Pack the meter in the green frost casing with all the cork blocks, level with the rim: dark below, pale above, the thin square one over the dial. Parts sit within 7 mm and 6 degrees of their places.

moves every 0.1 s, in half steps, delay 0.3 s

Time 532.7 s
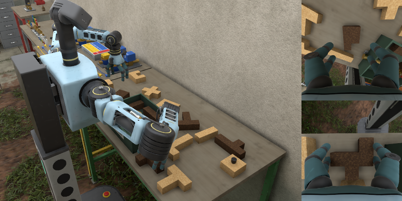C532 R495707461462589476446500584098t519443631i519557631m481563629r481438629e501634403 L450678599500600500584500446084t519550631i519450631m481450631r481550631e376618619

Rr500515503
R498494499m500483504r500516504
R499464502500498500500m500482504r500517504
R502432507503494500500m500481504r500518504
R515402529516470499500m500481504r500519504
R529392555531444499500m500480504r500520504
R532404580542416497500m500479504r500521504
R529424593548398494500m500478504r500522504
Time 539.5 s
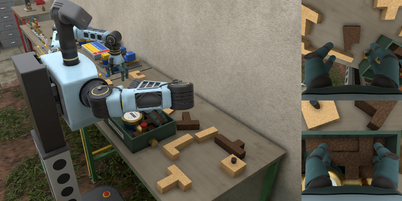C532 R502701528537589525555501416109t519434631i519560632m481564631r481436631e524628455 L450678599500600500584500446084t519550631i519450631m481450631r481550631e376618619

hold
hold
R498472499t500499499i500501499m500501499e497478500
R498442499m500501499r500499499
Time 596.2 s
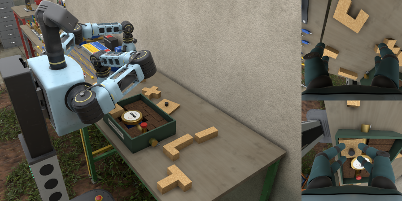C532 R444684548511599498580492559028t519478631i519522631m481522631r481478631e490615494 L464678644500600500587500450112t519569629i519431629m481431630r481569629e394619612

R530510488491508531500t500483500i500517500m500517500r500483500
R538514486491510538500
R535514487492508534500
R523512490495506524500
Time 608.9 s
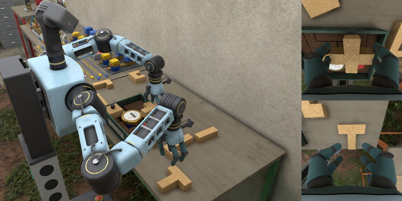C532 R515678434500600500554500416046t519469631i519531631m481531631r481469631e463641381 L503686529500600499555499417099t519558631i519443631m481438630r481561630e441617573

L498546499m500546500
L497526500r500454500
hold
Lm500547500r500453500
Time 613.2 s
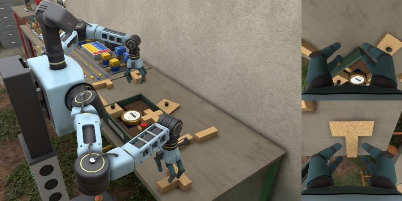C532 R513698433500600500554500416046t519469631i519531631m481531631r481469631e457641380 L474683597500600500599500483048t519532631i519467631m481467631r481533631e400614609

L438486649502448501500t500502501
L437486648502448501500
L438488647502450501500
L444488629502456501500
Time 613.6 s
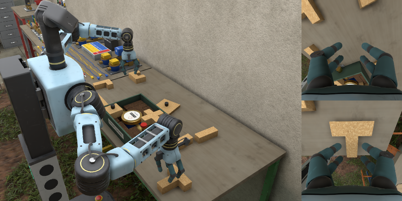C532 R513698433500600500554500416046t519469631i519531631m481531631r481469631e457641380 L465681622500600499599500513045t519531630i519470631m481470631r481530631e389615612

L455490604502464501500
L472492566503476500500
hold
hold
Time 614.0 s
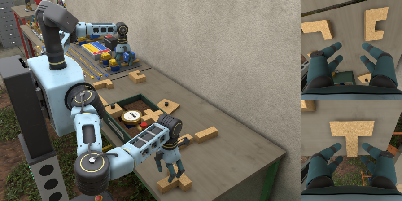C532 R513698433500600500554500416046t519469631i519531631m481531631r481469631e458641380 L454679648500600499591501542047t519531631i519469631m481469631r481531631e386618613

hold
hold
hold
hold
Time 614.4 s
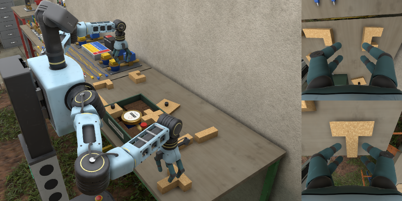C532 R513698433500600500554500416046t519469631i519531631m481531631r481469631e458641380 L451678654500600500587500549047t519531631i519469631m481469631r481531631e387618613

hold
L500500497
R500500497
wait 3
R497522498e500504500
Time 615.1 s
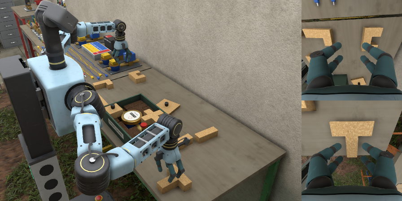C532 R513698433500600500554500416046t519469631i519531631m481531631r481469631e458641380 L452678654500600500587500549047t519531631i519469631m481469631r481531631e387618613

R495546496e500504500 Le506494499
R495558496e502504501
R497552498
R497534498
hold
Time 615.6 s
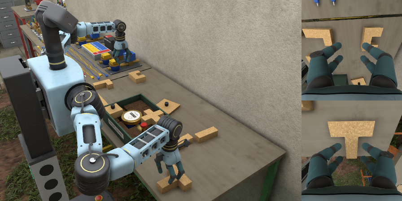C532 R513702433500600500554500416046t519469631i519531631m481531631r481469631e457641380 L452678654500600500587500549047t519531631i519469631m481469631r481531631e387618613

hold
hold
hold
Rt500504500i500495500m500495500r500505500 L498498499
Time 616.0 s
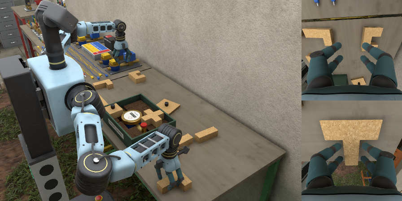C532 R512708432500600500554500416046t519469631i519531631m481531631r481469631e458641380 L452678654500600500587500549047t519531631i519469631m481469631r481531631e387617613

hold
Rt500504500i500495500
Rt500504500i500495500m500495500r500505500
Rt500504500i500495500m500496500r500504500
Rt500504500m500496500r500504500
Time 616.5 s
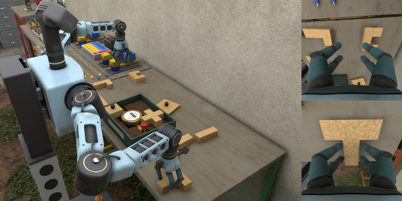C532 R512708432500600500554500416039t519472631i519528631m481528631r481472631e458641380 L452678654500600500587500549047t519531631i519469631m481469631r481531631e387617613

Rt500505499i500491498m500491498r500509498
Rt500516495i500474490m500474491r500525491
Rt500525490i500461480m500462481r500538481
Rt500522491i500465482m500466483r500535483
Rt500520492i500469485m500469485r500531485
Rt500518494i500471487m500471487r500529487
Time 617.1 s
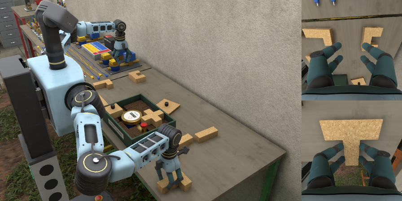C532 R512708432500600500554500416031t519476630i519523631m481523631r481476631e458641380 L452678654500600500587500549047t519531631i519469631m481469631r481531631e387617613

Rt500517494i500472488m500473488r500528488
Rr500527488
Rt500516495i500473489m500474489r500527489
hold
R497494500
R499466502r500526489
R497436510500496500500i500474489
R490416543500482500500
R482414582500466500500e559490512
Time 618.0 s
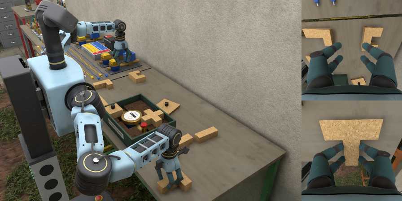C532 R512707432500600500554500416031t519476630i519523631m481523631r481477631e458641380 L452678654500600500587500549047t519531631i519469631m481469631r481531631e387617613

R481426619500452500500e601480530
R484436639500446500500e627468545
R478446647500444500500
R470450648502444501500
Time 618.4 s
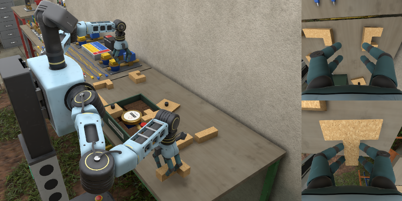C532 R510693443500600500566500425031t519476630i519523631m481523631r481477631e465639382 L452678654500600500587500549047t519531631i519469631m481469631r481531631e387617613

R454460649502442501500
R444470649502440501500
R443482650502438501500e611434631
R446490653503438500500
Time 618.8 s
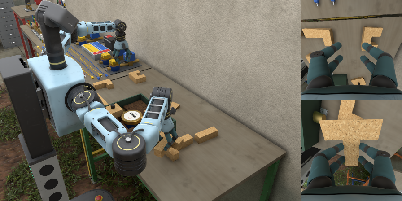C532 R507686464500600499584499446031t519476630i519523631m481523631r481477631e482634390 L452678654500600500587500549047t519531631i519469631m481469631r481531631e387617613

R452494655503438500500
R456494656503438500500
R458496657503438502500
R458496657503438502500
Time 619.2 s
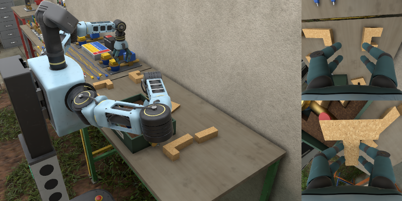C532 R498683492501600499599499483031t519476630i519523631m481523631r481477631e505621417 L452678654500600500587500549047t519531631i519469631m481469631r481531631e387618613

R458496657503438502500e511488667
R456496656504438501500e493492666
R459496652503440500500
R460500644503442500500
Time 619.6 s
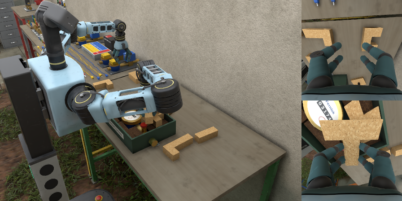C532 R492682515500600499599500514031t519476630i519523631m481523631r481477631e511617438 L452678654500600500587500549047t519531631i519469631m481469631r481531631e387618613

R469508612503454500500
R478518574504468501500
R488520539
R496518515
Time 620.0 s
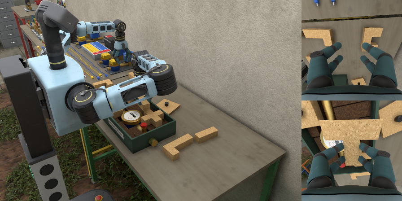C532 R486682540500600498589501546031t519476630i519523631m481523631r481477631e508617465 L452678654500600500587500549047t519531631i519469631m481469631r481531631e387617613

hold
hold
R498502499501500498500
hold
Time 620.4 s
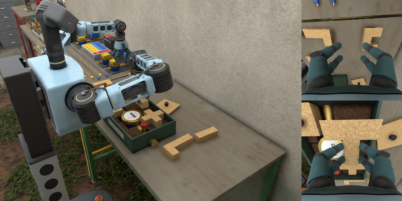C532 R484685547500600500584500555031t519476630i519523631m481523631r481477631e506620474 L452678654500600500587500549047t519531631i519469631m481469631r481531631e387617613

hold
hold
hold
hold
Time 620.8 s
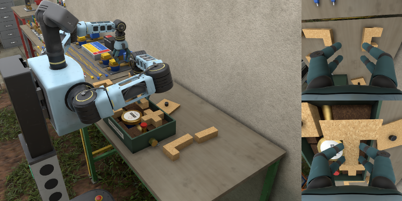C532 R484685547500600500584500555031t519476630i519523631m481523631r481477631e506620474 L452678654500600500587500549047t519531631i519469631m481469631r481531631e387617613

R501498496
hold
R499498494
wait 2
R500498497
hold
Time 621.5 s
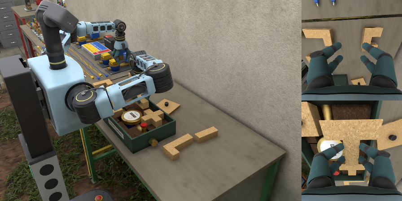C532 R484685547500600500584500555031t519476630i519523631m481523631r481477631e506620474 L452678654500600500587500549047t519531631i519469631m481469631r481531631e387617613

R500514497
R498542499
R498560499
R502562497
R502544497
R502524494
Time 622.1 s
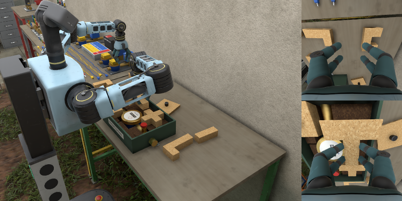C532 R484687547500600500584500555031t519476630i519523631m481523631r481477631e506621474 L452678654500600500587500549047t519531631i519469631m481469631r481531631e387617613

hold
hold
hold
Rt500511497i500480493m500480493r500520493
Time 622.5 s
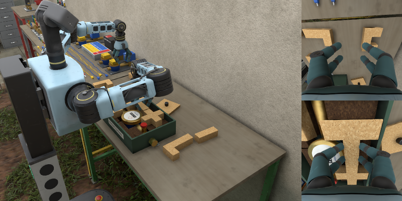C532 R485696547500600500584500555031t519476630i519523631m481523631r481477631e506625475 L452678654500600500587500549047t519531631i519469631m481469631r481531631e387617613

Rt500504499i500493498m500493498r500507498
Rt500499500i500501500m500501500r500499500
Rt500497500i500503500m500503500r500497500
Rt500496500i500504500m500504500r500496500
hold
Ri500504500m500503500r500497500
Rt500499500m500503500
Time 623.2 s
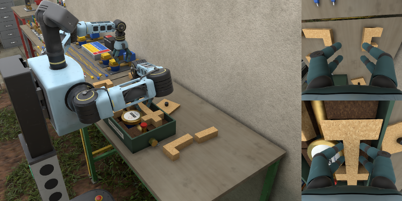C532 R485696547500600500584500555035t519474630i519525631m481525631r481474631e506625475 L452678654500600500587500549047t519531631i519469631m481469631r481531631e387617613

Rt500499500r500498500
Rt500499501
Rt500499501i500501500
hold
Rt500499500
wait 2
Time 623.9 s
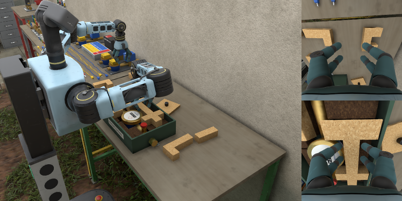C532 R485696547500600500584500555044t519469631i519530631m481530631r481470631e506625475 L452678654500600500587500549047t519531631i519469631m481469631r481531631e387617613

R500466497
R500440497
R498440499
R500464497
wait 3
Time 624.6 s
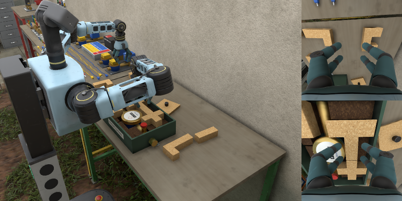C532 R485689547500600500584500555045t519469631i519530631m481530631r481470631e506622474 L452678654500600500587500549047t519531631i519469631m481469631r481531631e387617613

hold
R465502476t500505500i500495500m500495500r500505500
R430506454e502488491
R391510429t500505500i500495500
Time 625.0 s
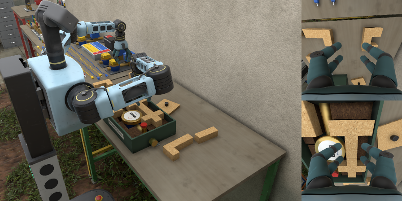C532 R485688547500600500584500555045t519469631i519530631m481530631r481470631e506621474 L452678654500600500587500549047t519531631i519469631m481469631r481531631e387617613

R372512417t500505500i500495500m500495500r500504500
R380512420t500505500i500495500m500495500r500504500
R402508434t500501500i500498500m500499500r500501500
R436506456t500507498i500488497m500489497r500511497
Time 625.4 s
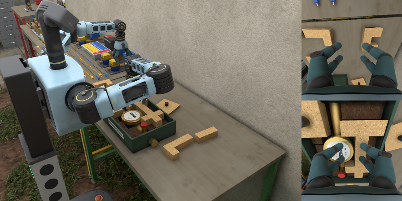C532 R476689542501600500584499555036t519474631i519526631m481526631r481474631e506619472 L452678654500600500587500549047t519531631i519469631m481469631r481531631e387617613

R462502474t500501500i500499500m500498500r500502500
R483502487t500506499i500491498m500491498r500509498
R492500494499502502500t500498501i500503501m500503501r500498501
Ri500503501m500503501
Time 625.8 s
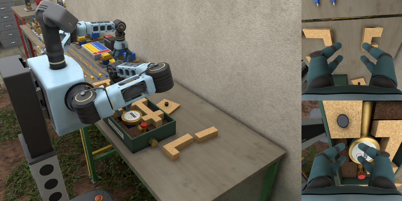C532 R458691530501600501584499555023t519480630i519519630m481519630r481480630e506618473 L451678654500600500587500549047t519531631i519469631m481469631r481531631e387617613

hold
hold
hold
R500520497
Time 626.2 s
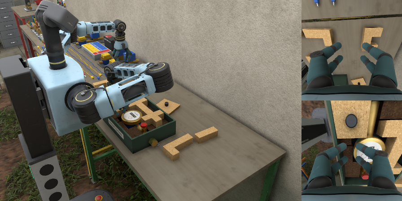C532 R456691529500600500584500554023t519479631i519519631m481519630r481481630e506618473 L452678654500600500587500549047t519531631i519469631m481469631r481531631e387617613

R500540497
R496538502500498500500
R492524507
hold
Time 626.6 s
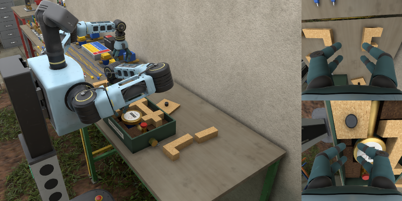C532 R456692529500600500584500554026t519479631i519521631m481521631r481480630e506619474 L452678654500600500587500549047t519531631i519469631m481469631r481531631e387617613

R496496502
R500466497
R502438494
R502442494
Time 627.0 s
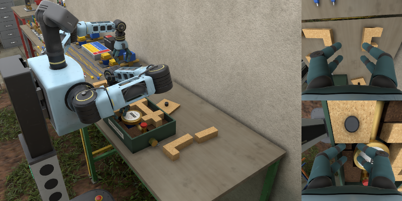C532 R456696530500600499584500555026t519479631i519521631m481521631r481480630e505621476 L452678654500600500587500549047t519531631i519469631m481469631r481531631e387617613

hold
R500488497
hold
hold
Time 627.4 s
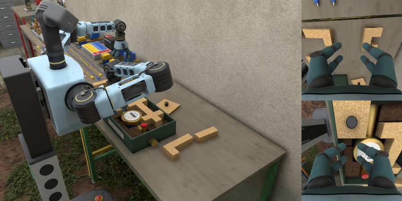C532 R456688530500600500584500555026t519479631i519521631m481521631r481480630e505618474 L452678654500600500587500549047t519531631i519469631m481469631r481531631e387617613

hold
R533500487500516500500t500490500i500511500m500511500r500489500
R569502480500532500500e520496445
R610502468500550500500
R635504462500562500500r500495500
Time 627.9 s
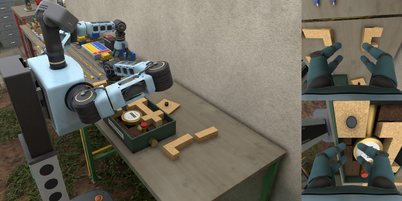C532 R456688530500600500584500554026t519479631i519521631m481521631r481480631e506618473 L452678654500600500587500549047t519531631i519469631m481469631r481531631e387617613

R650502459500568500500
R657504457500572500500
R657504457501572498500
R657504457500572497500
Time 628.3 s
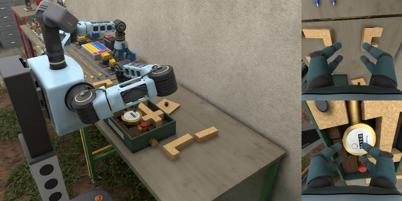C532 R474688525499600500596501529046t519469631i519531631m481531631r481469631e510618457 L452678654500600500587500549047t519531631i519469631m481469631r481531631e387617613

R657504457500572497500e499506442
R657504457498572499500
R658504455498572499500
R658504455500572497500
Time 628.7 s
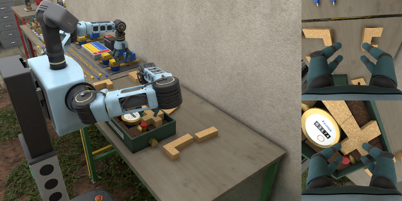C532 R497689520499600500600501493046t519469631i519531631m481532631r481469631e512620446 L452678654500600500587500549047t519531631i519469631m481469631r481531631e387617613

R657510457500572497500
R656518458500570497500
R650530459500570497500
R643538461500566497500
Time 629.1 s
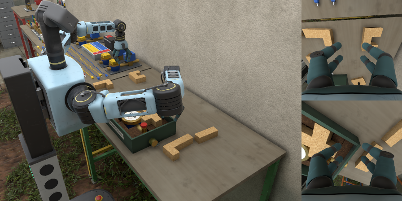C532 R523690513498600500589501454046t519469631i519531631m481532631r481469631e511621438 L452678654500600500587500549047t519531631i519469631m481469631r481531631e387617613

R616536468500554497500
R587528476500540497500
R551516486500524497500
R529508492500514497500
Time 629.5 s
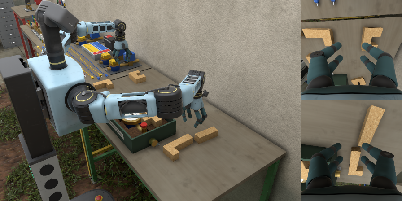C532 R551695506498600500560501420046t519469631i519531631m481532631r481469631e512626442 L452678654500600500587500549047t519531631i519469631m481469631r481531631e387617613

hold
hold
hold
hold
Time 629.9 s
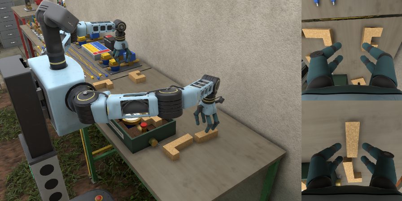C532 R560698503499600500548501412046t519469631i519531631m481532631r481469631e512628445 L452678654500600500587500549047t519531631i519469631m481469631r481531631e387617613

hold
hold
R497500500
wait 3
R497522500
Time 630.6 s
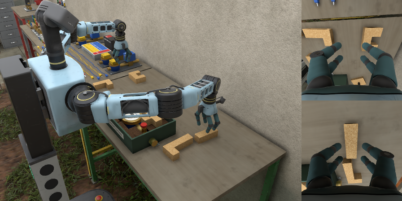C532 R560698504500600500547500412046t519469631i519531631m481532631r481469631e512628445 L452678654500600500587500549047t519531631i519469631m481469631r481531631e387617613

R498544503498498499500
R499556502
R500552500
R498534499
